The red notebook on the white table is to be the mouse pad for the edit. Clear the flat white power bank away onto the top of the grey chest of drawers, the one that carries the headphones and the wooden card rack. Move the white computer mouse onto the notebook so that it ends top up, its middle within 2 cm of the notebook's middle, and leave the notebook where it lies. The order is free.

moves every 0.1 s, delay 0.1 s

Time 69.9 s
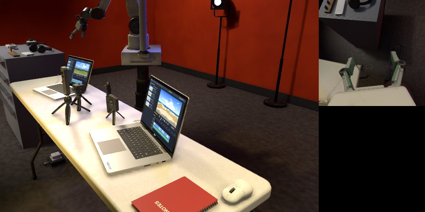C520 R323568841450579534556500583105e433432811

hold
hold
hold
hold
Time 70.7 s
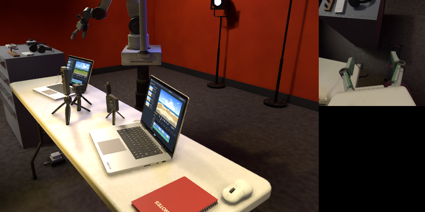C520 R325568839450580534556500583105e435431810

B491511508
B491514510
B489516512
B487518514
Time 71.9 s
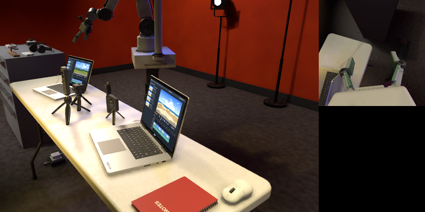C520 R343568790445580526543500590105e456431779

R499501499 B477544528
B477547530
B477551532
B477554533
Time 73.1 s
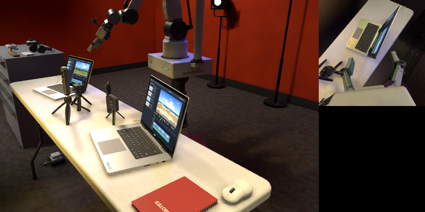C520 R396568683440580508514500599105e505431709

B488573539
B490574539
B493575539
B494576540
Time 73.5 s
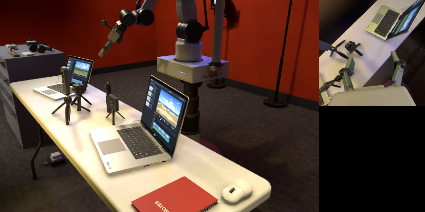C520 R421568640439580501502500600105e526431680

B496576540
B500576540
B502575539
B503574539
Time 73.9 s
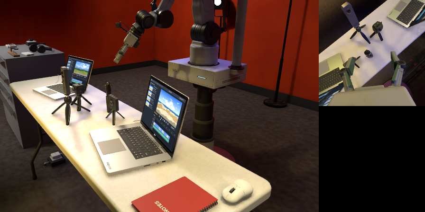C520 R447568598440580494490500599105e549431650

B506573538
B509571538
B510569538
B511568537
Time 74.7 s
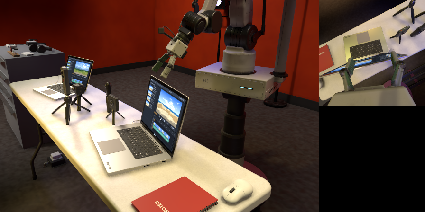C520 R503568523443580481468500595105e590431596

B517555532
B518552531
B518549530
B519546529
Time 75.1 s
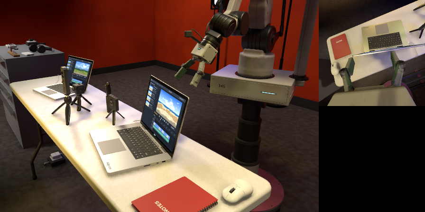C520 R527568493445580475459500591105e608431574

B519543527
B517540525
B517536524
B517533523
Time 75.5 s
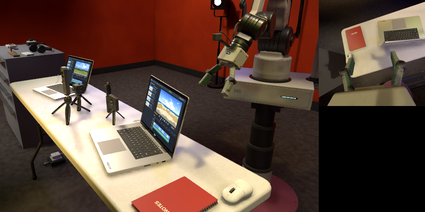C520 R549568469447580471451500587105e623431556

B516531521
B515528519
B514524517
B513521515
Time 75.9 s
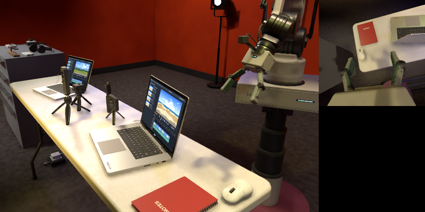C520 R564568452449580467446500584105e634431543

B511519514
B510517512
B509513510
B507510508
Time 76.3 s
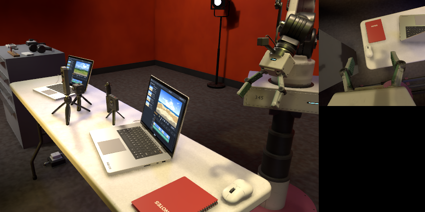C520 R575568441450580465443500582105e641431535

B505508507
B503506505
B502503502
hold
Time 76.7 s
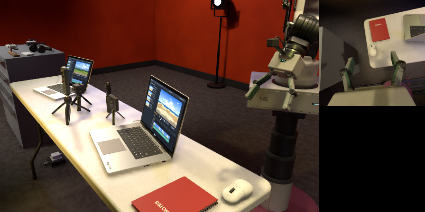C520 R579568437451580464441500581105e644431531

hold
hold
hold
hold
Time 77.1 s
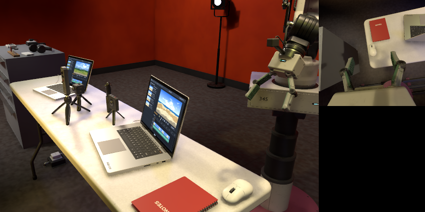C520 R579568437451580464441500581105e644431531

R500501500
R500506500e500506500
R500514500e500514500
R500523500e500522499
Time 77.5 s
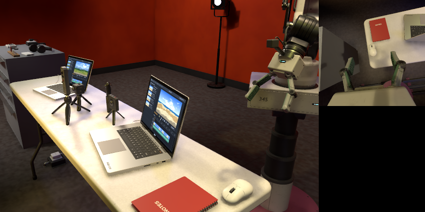C520 R579569437451580464441500581105e644432531

R500530500e498527495
R500533500e497529494
R500531500e498529497
R500529500e499528499
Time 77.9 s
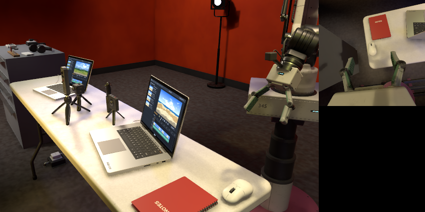C520 R579579437451580464441500581105e643440529

R500527500e500527500
R500526500e500527501
R500527500e500527501
R500526500e501527501
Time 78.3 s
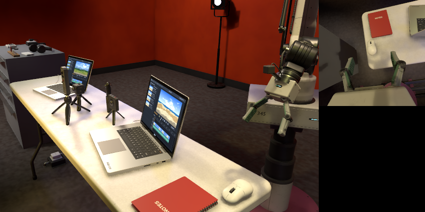C520 R579588437451580464441500581105e643449529

R500526500e500527501
R500523500e502526505
R500518500e504522507
Re503514506
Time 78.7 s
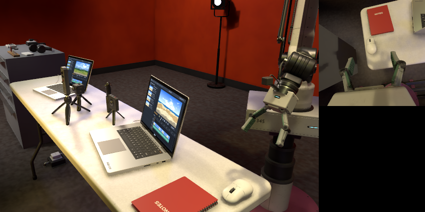C520 R579597437451580464441500581105e643458529

hold
hold
hold
R494512492500502500500
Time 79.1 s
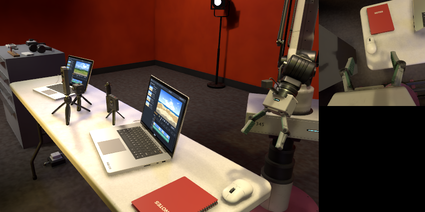C520 R579598437451580464441500581105e644461531

R487524484500504500500
R480537475500506500500
R477543473501508500500
R479540478501507500500
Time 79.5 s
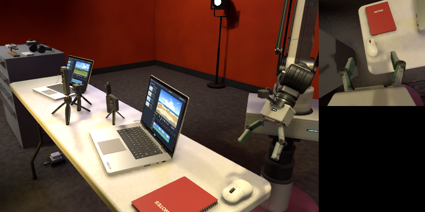C520 R575606432450580466445500583105e639464521

R483534484500505500500
R489521492500503500500
R494512496
hold
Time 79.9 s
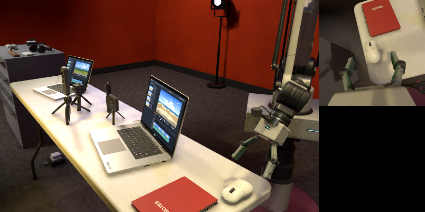C520 R569616426448580470450500586105e631472504

hold
hold
hold
R493512496500495500497
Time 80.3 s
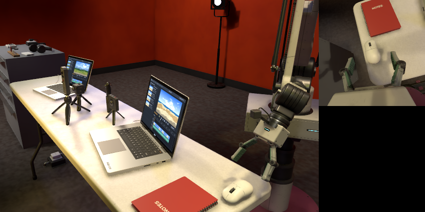C520 R569617426448580470450500587105e630472503

R486525493500491500488
R482535491500489500500
R483538491500490499494
R487533493
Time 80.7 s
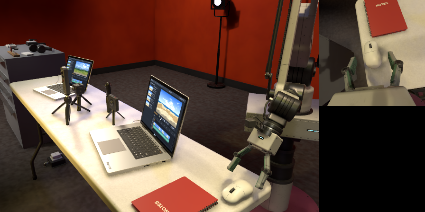C520 R565625424450580465442500582091e625477497

R490526494
R495515497
hold
hold
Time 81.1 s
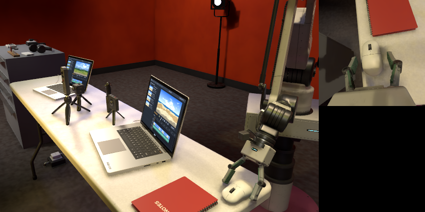C520 R562633422452580463439500579089e618484490

hold
R500500500500500500465
hold
hold
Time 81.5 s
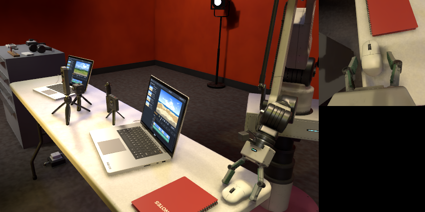C520 R562633422452580463439500579084e618484490

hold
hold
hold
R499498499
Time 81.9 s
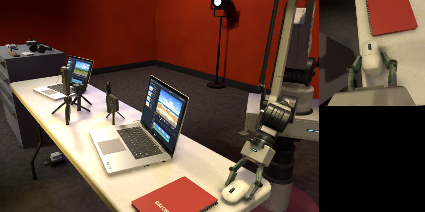C520 R562633422452580463439500579060e618484490

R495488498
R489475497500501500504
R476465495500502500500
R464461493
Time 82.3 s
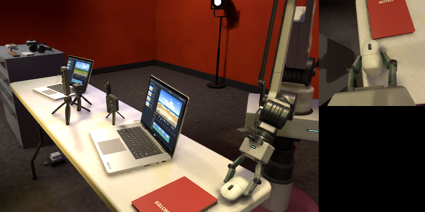C520 R559629421453580464440500580061e619482492

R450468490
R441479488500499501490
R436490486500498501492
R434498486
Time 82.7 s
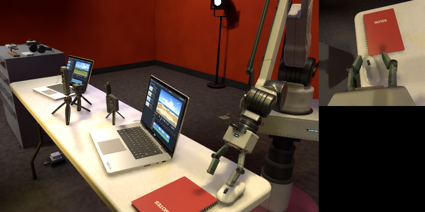C520 R543619418453581464440500580062e618478500

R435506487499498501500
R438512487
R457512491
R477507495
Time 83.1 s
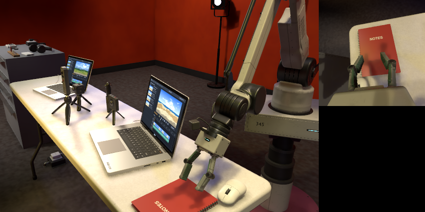C520 R522621413453580463438500579054e607484497

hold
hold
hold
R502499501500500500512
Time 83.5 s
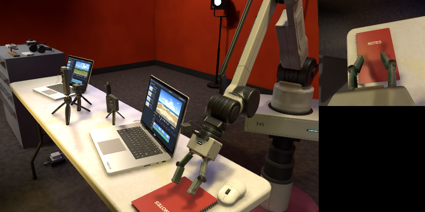C520 R519622412453580463438500579054e604487496

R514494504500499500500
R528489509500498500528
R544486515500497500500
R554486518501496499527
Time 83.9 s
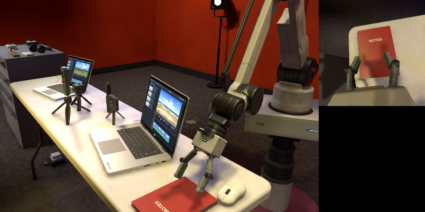C520 R524620414453580462437500578081e606484497

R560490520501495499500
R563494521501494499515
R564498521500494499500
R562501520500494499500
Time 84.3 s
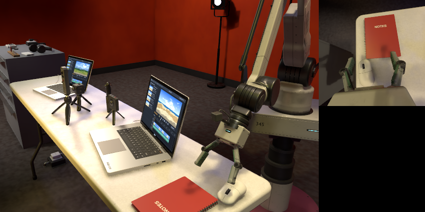C520 R544617421456580460433500574105e616477503

R552502517500495499500
R540502513501495499500
R524502508
R513501504
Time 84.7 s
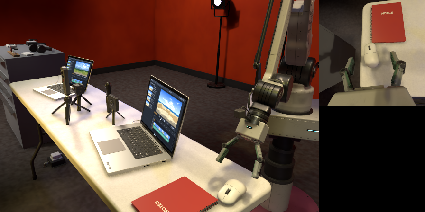C520 R560617426458581458429500570105e623472507

hold
R502500501500500500500
hold
hold
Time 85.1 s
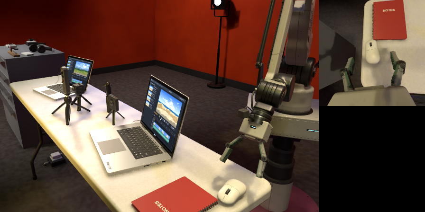C520 R562617427459581458428500570105e624472507

hold
R495514495500499500497
R490527490500498500500
R487537486500498500491
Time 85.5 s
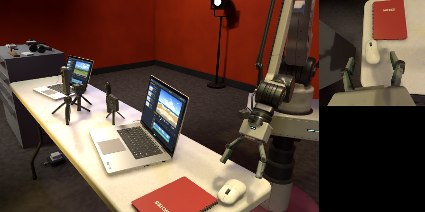C520 R562619427459581457428500569102e624472506

R488537487500499500487
R491531490
R493524493
R496515497
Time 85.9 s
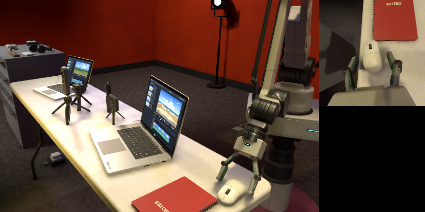C520 R558631422459580457427500568089e615481495

hold
hold
hold
hold
